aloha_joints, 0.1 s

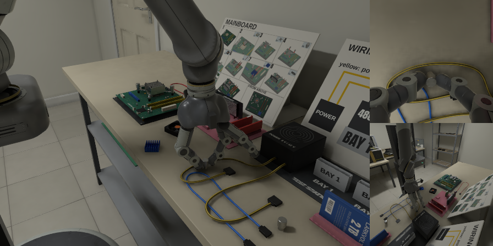R joints 33 30 -3 115 -4 37 -37, 467 -290 27, 6 -1 -100, 97 -23 6, 12, tips 0 -20 175, 30 112 167, 0 16 177, -30 115 164. Torso joints 700. Camera 143 -760 434, 44 76 -47, 86 -51 -2
[0.580, 0.517, -0.061, 2.012, -0.066, 0.648, -0.647, 0.08, 0.000, -0.020, 0.175, 0.030, 0.112, 0.167, 0.000, 0.016, 0.177, -0.030, 0.115, 0.164, 0.700]

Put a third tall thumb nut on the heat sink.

[0.576, 0.477, -0.067, 2.010, -0.084, 0.697, -0.655, 0.00, 0.000, -0.016, 0.174, 0.030, 0.113, 0.167, 0.000, 0.011, 0.175, -0.030, 0.107, 0.169, 0.700]
